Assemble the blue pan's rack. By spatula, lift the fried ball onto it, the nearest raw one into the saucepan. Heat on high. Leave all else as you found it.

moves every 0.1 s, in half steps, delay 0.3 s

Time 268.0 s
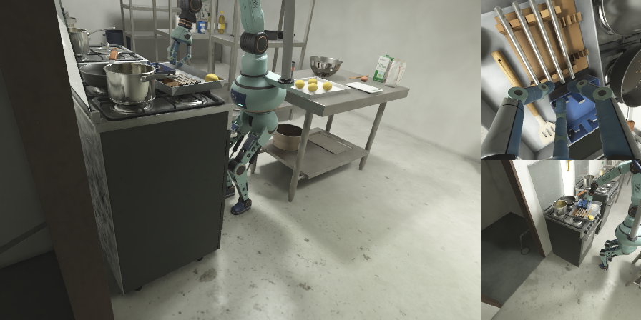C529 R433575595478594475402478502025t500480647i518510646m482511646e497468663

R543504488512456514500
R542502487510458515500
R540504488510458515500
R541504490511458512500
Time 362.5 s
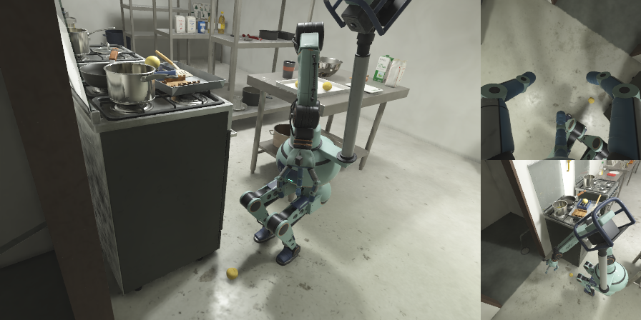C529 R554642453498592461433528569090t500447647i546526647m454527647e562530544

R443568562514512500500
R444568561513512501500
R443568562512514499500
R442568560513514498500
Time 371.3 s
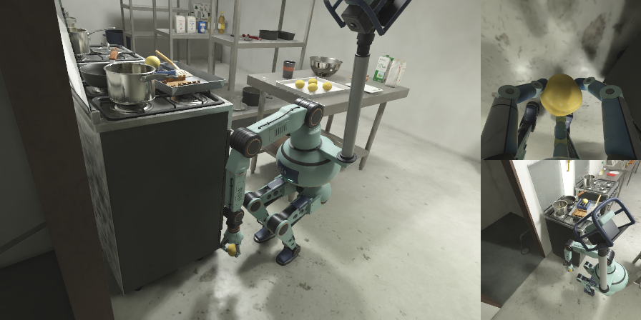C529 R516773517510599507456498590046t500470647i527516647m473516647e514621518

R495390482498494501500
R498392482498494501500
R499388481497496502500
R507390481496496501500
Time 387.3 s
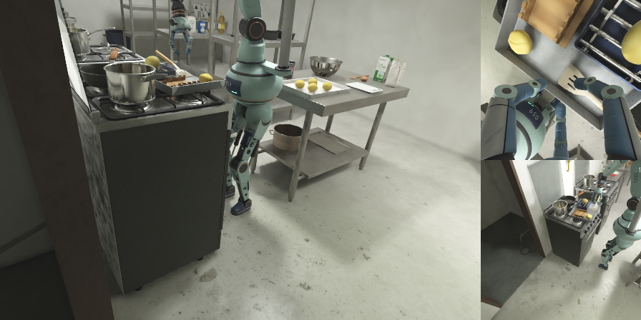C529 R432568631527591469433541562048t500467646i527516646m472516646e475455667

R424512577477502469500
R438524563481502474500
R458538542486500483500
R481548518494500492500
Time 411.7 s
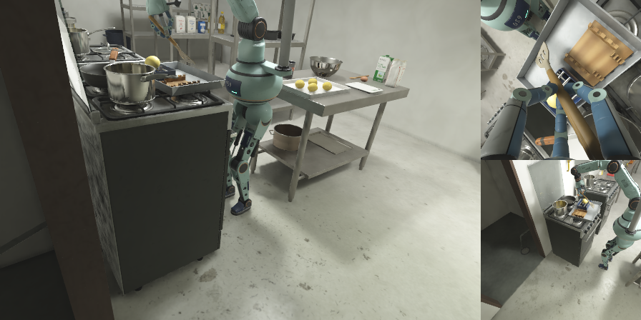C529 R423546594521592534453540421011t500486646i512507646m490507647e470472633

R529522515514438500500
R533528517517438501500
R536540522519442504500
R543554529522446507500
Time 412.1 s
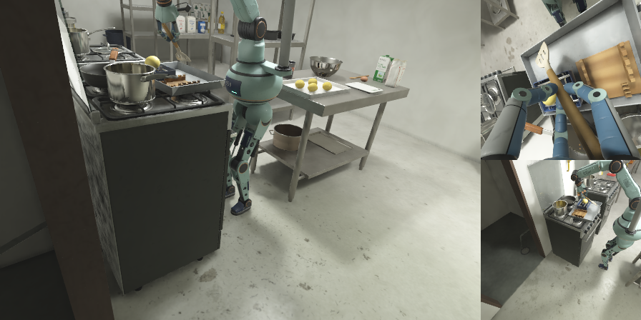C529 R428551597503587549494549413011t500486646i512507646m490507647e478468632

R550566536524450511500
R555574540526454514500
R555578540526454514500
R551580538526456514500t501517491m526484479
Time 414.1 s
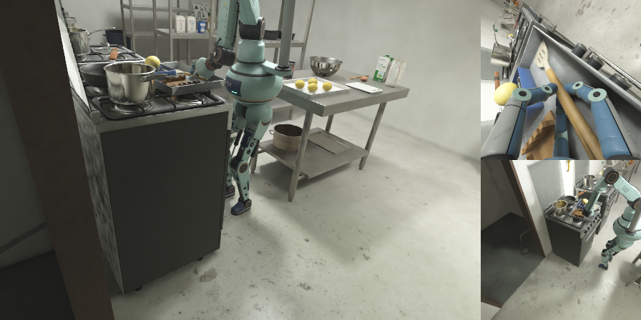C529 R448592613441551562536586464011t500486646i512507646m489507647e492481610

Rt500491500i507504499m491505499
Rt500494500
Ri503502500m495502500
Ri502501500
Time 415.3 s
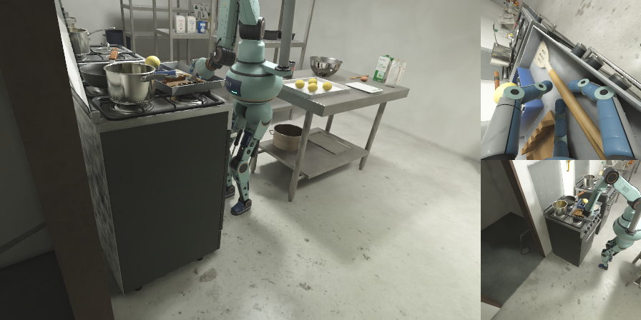C529 R448592613441551562536586464030t500476646i520511646m479511646e492481610

R498494501i502503501
R498484501m500504501
R500464500i500501500m500501500
R502444499t500494500i505502499m495502499
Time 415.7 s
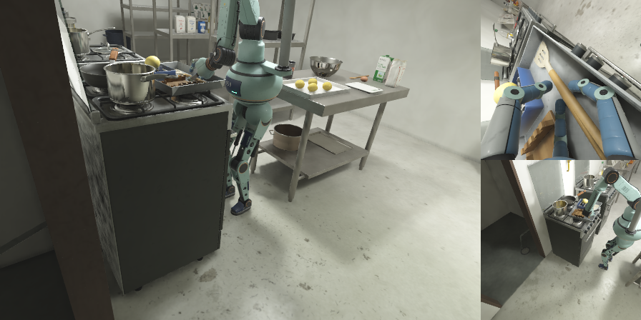C529 R448591613441551562536586464031t500476646i520511647m479511646e492480610

R512436497500496500500t500489500i509504499m490504499
R529436493501490502500m491504500
R557456489502482503500
R582478482503476505500
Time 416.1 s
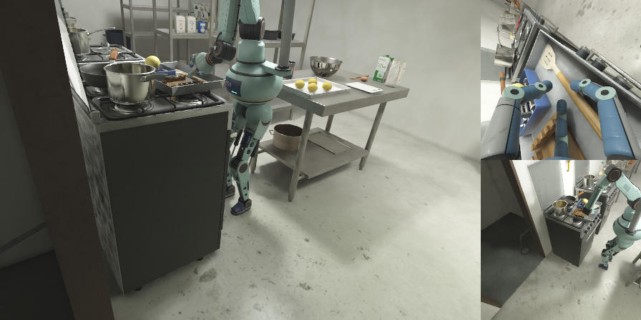C529 R448582613440552562537586464038t500473646i523514647m477514646e494473617

R599490480503470508500
R604496479502468506500
R605498478503466505500
R603500478503468505500
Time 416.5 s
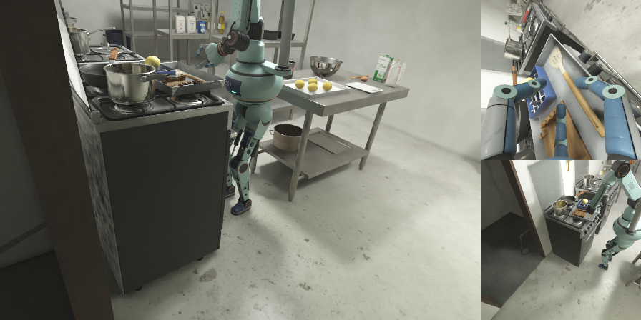C529 R461574610430549552539587471053t500465646i530517646m470518647e507468619

R601502479503468505500
R595508480503466505500
R577526485503462508500
R554548488501458512500
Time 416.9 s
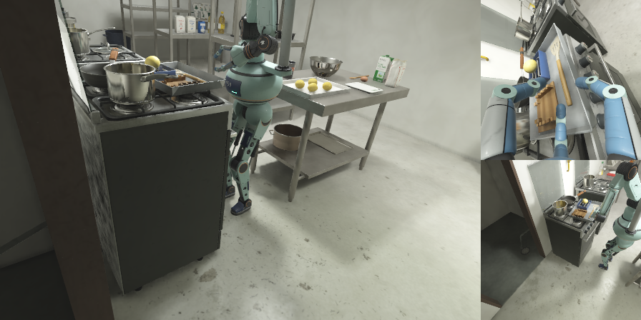C529 R484573604417544533541590483053t500465646i530517646m470518647e525468619

R529572493500454514500
R511588495498452516500
R503594498498450518500
R499594498498450518500
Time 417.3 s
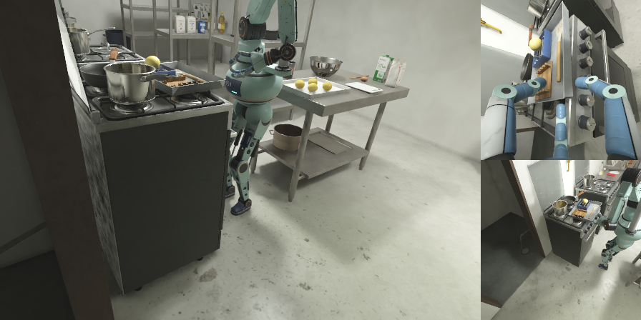C529 R498580600408537507537593496054t500465646i530517646m470518647e541476614

R496588498497456514500
R495582496499464510500
R492570496499478506500
R489558495499490503500
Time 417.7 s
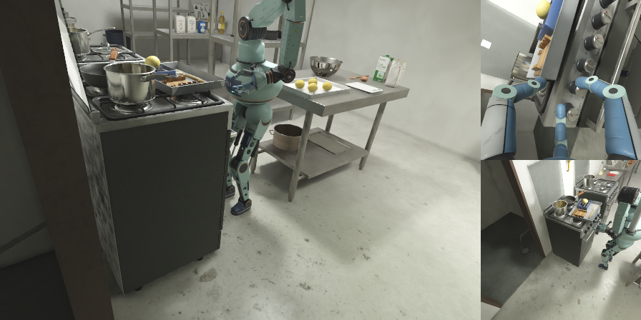C529 R499600598407524473523597506054t500465646i530517646m470518647e556502603

R491538497
R493522497
R496510501
R498504501
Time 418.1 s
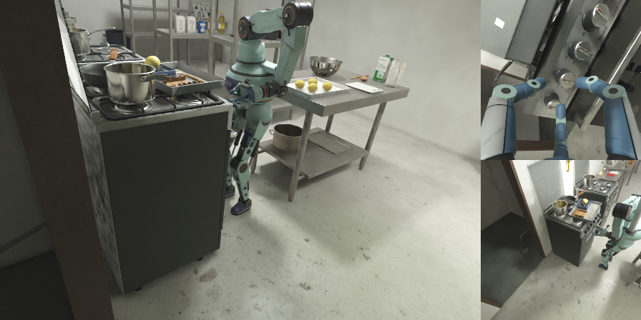C529 R497614596411520460518598508054t500465646i530517646m470518647e558519598

R500502500
hold
hold
hold
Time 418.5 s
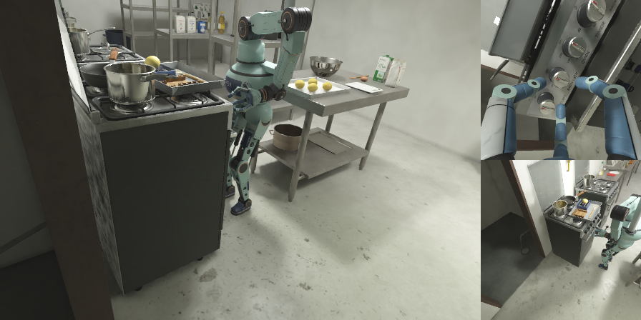C529 R496616596411520460518598508054t500465646i530517646m470518647e557520598

hold
R494502499499496503500
R488504496497490507500
R478506496492484513500
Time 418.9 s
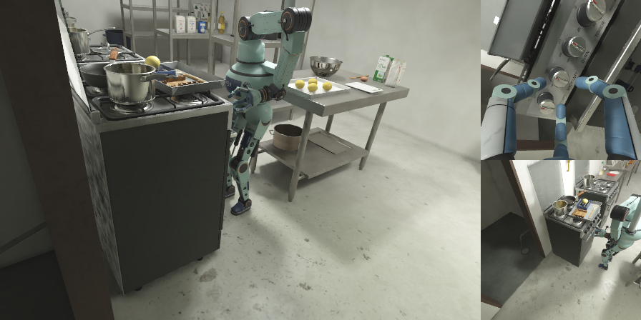C529 R496616596411520460519598509054t500465646i530517646m470518647e557520598

R470510494489478517500
R467512490489478517500
R468510488492482513500
R471506485496488508500
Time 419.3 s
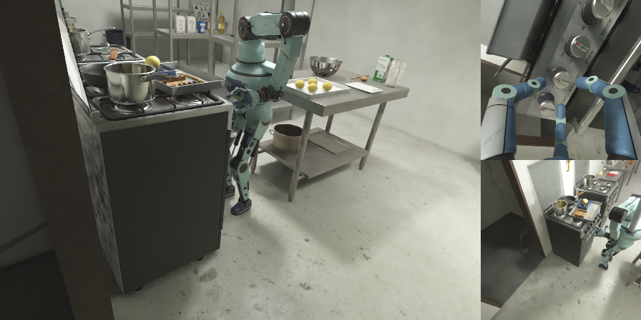C529 R493617595413513452511599506054t500465646i530517646m470518647e554530594

R475502488
R482502491
R490502492
R495500496
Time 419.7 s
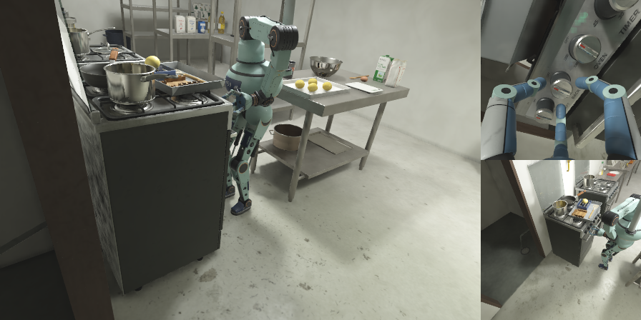C529 R487619592418504442503600502054t500465646i530517646m470518647e543538589

hold
hold
Rt500505500i495497500m505497500
Rt500511500i490494500m510494500
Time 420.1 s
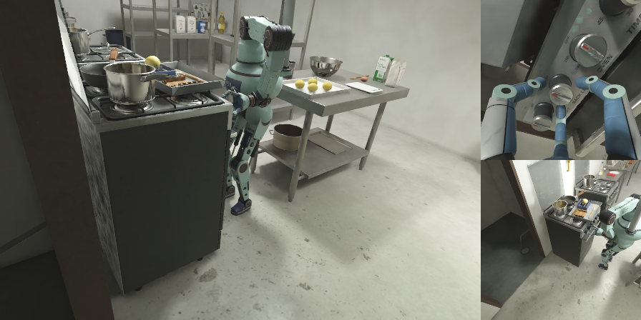C529 R485619591419504442503600502054t500465646i530517646m470518647e540538589

Rt500511500i490494500m510494500
Rt500501500i498499500m502499500
Rt500505498i493496497m507496497
Rt500510495i486492493m513493493
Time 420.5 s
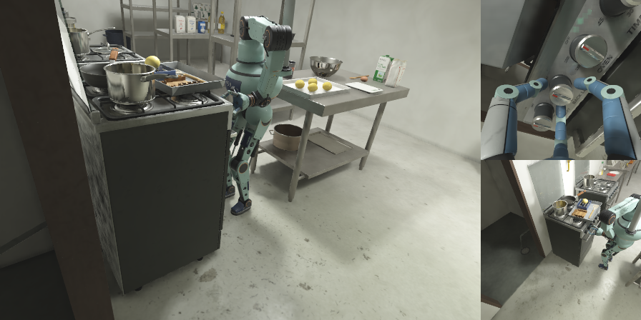C529 R485619591419504442503600502039t500473646i524514647m476514647e540538589

Rt500511496m513492494
Rm511493495
Rt500509497
Rm511494495
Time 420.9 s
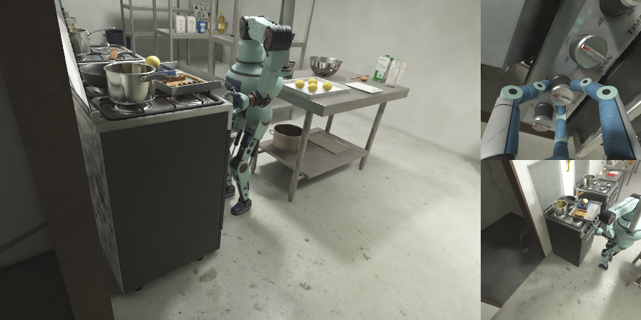C529 R485619591419504442503600502033t500475646i522512646m480512645e540538589

hold
hold
R502500499505500504500
R502500499511500509500
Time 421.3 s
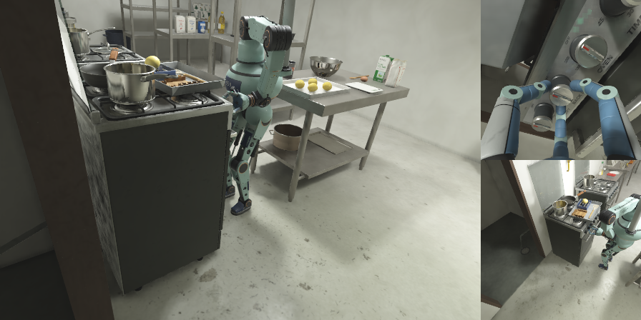C529 R485619591419504442503600502033t500475646i522512646m480512645e540538589

R502500499521500517500
R502500499530500523500t500511496i485491493m513493494
R502500499535500527500t500512495i483490492m515492493
R502500499539498530500t500513494i482489490m517491491
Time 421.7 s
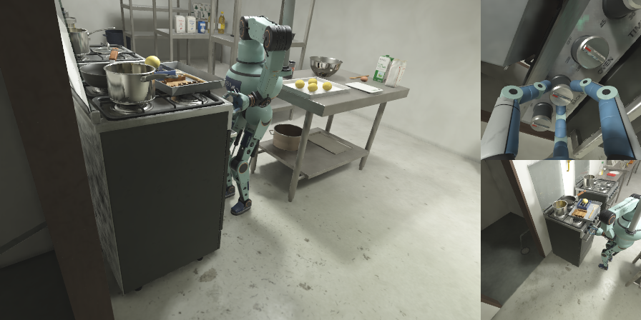C529 R485619591418503442498600508033t500475646i522513646m480512645e540539589

R502500499539500530500
R503500501540500531500
R503500501540500531500
R500500500539500530500
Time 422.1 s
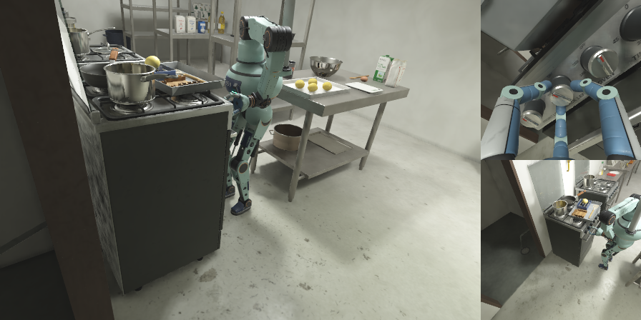C529 R485619591418502443478591534032t500476645i522513646m480512645e540540589

R503500501539500530500
R503500501539500530500t500510496i485490492m514492493
R501500502540500531500t500508497i487491494m512493495
R501500502540500531500t500510496i485490492m514492493
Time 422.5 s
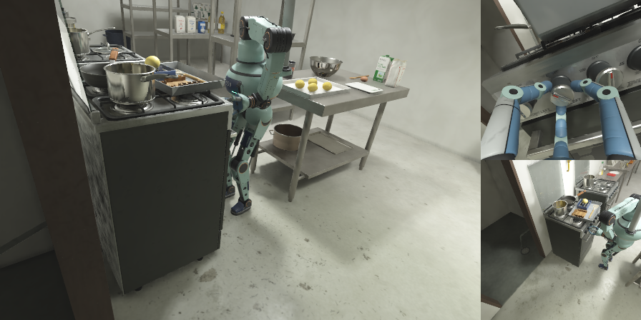C529 R485619591418500443460571558032t500476645i521513646m480512645e540541589

R502500499540500531500t500512495i483488491m516491492
R502500499539500530500i482488490m518491491
R503500501538500528500t500513495
R503500501534500526500
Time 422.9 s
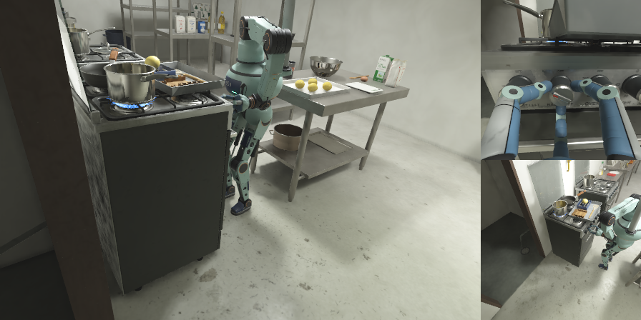C529 R485619591418498443447540575032t500476645i521513646m479512645e540542589

R502500499526500521500
R502500499518500512500
R503500501508500504500
hold
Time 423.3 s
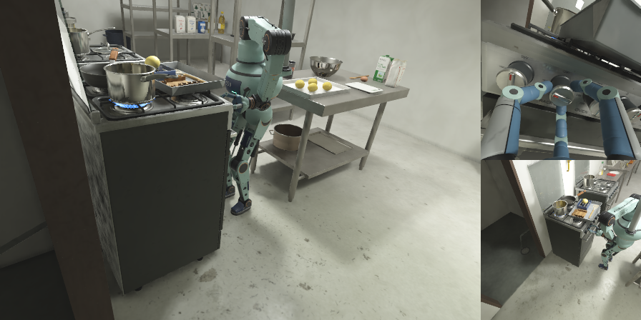C529 R485619591418497442442507581032t500477645i521513646m480513645e540543589

hold
R500500500500500500500
hold
hold
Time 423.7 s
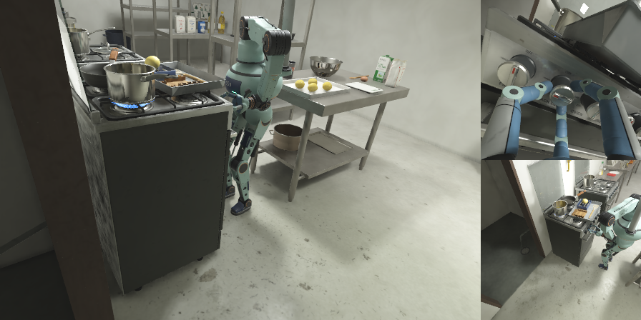C529 R485619591418497442442500582032t500477645i522513646m480513645e540543589

hold
Rt500507497i489492495m511494495
Rt500501499i498499499m502499499
Rt500498500i501501500m499501500
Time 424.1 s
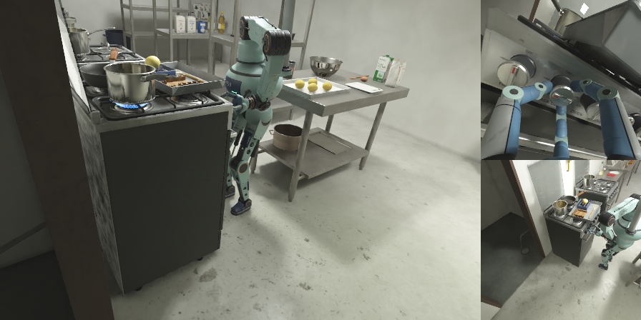C529 R485619591418497442442500582032t500477645i522513646m480513645e540543589

Rt500497500i503502500m497502500
Rt500492500i507504500m493504500
Rt500492500i508504500m492504500
Rt500494501i505502501m494503501
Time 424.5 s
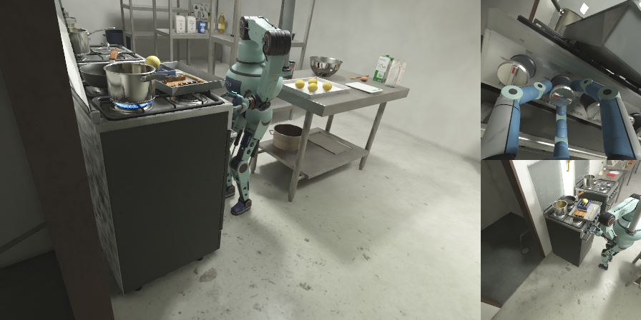C529 R485619591418497442442500582036t500474645i523514646m478514646e540543589

Rt500497501
hold
Rm499500500
hold
